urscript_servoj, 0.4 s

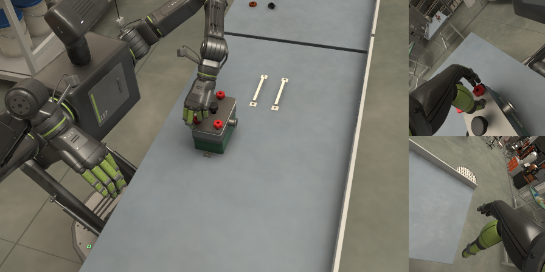R joints 138 69 -83 102 -83 106 -146, 378 -355 355, 0 0 -100, 100 0 0, 96, tips 15 -12 123, 21 106 124, 4 106 125, -13 107 122, -28 104 102. L joints 128 46 -117 119 133 -49 -36, 355 84 134, 0 2 -100, 2 100 2, 41, tips 15 -19 124, 24 -75 125, 6 -74 125, -10 -40 66, -22 -40 59. Torso joints 283. Base. Camera 916 -759 1092, -38 59 -72, 88 48 -7
servoj([2.4052, 1.2102, -1.4559, 1.7737, -1.4415, 1.8430, -2.5554]) # right
rq_move(0) # right
set_thumb([0.015, -0.012, 0.123]) # right
set_index([0.021, 0.106, 0.124]) # right
set_middle([0.004, 0.106, 0.125]) # right
set_ring([-0.013, 0.107, 0.122]) # right
set_little([-0.028, 0.104, 0.102]) # right
servoj([2.2320, 0.8093, -2.0467, 2.0762, 2.3268, -0.8563, -0.6262]) # left
rq_move(147) # left
set_thumb([0.015, -0.019, 0.124]) # left
set_index([0.024, -0.075, 0.125]) # left
set_middle([0.006, -0.074, 0.125]) # left
set_ring([-0.010, -0.040, 0.066]) # left
set_little([-0.022, -0.040, 0.059]) # left
set_torso([0.283])
set_base([0.000, 0.000, 0.0000])

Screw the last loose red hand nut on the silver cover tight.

servoj([2.4043, 1.2120, -1.4563, 1.7773, -1.4422, 1.8415, -2.5544]) # right
servoj([2.6191, 0.6847, -2.4092, 2.3026, 1.9372, -0.4891, 0.3328]) # left
set_thumb([0.015, -0.018, 0.124]) # left
set_ring([-0.010, -0.040, 0.065]) # left
set_little([-0.021, -0.040, 0.058]) # left
set_torso([0.284])
set_base([0.000, 0.000, 0.0001])
